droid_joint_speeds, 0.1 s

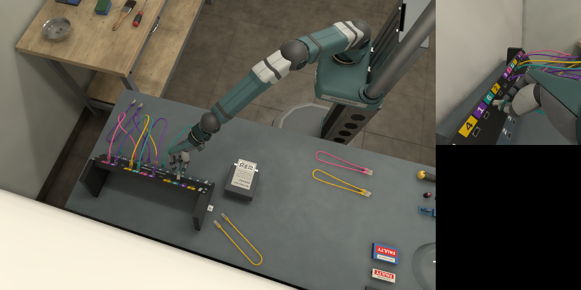R joints -50 65 51 12 62, 572 666 996, -12 69 -72, 99 8 -8, 2, tips 16 34 125, 16 57 125, 6 45 63. Torso joints 672. Base. Camera 273 932 2090, 16 -35 -93, -95 -30 -5

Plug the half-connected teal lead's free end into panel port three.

[0.01, 0.05, -0.08, 0.04, 0.00, 1.00, 0.000, 0.000, 0.000, 0.000, 0.000, 0.000, 0.000, 0.000, 0.000, 0.000, 0.032, 0.000, 0.00]
